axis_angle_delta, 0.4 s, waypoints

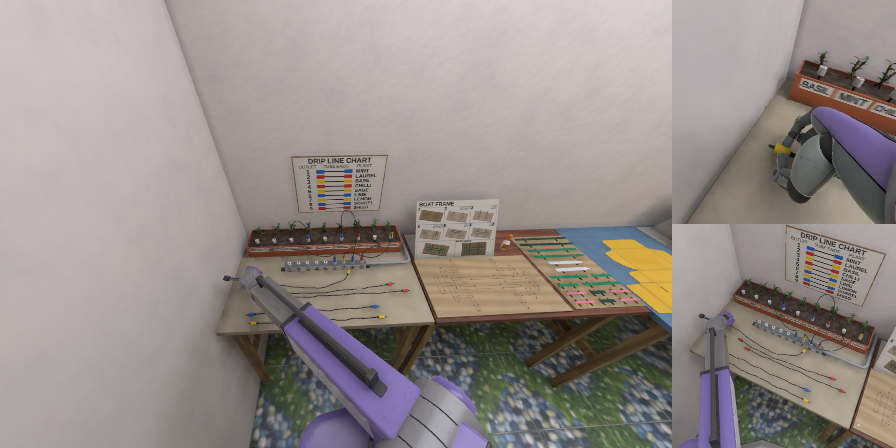R 731 419 20, 8 41 -91, 98 -21 -1, 0, tips 18 37 104, 20 60 104, 7 33 70, -8 28 64, -17 31 56. Base. Camera 39 153 893, 74 -17 -64, -23 -97 0

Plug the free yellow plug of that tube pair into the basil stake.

position: -2.2 -0.5 7.0; rotation: -0.02 0.01 1.00 8.3; gripper: 0.0; thumb: 0.0 0.4 -0.3; index: 0.0 -0.6 -0.2; middle: 0.0 0.0 -0.1; ring: 0.0 0.0 -0.1; little: 0.0 0.0 0.1
base: 0.0 0.0 0.0
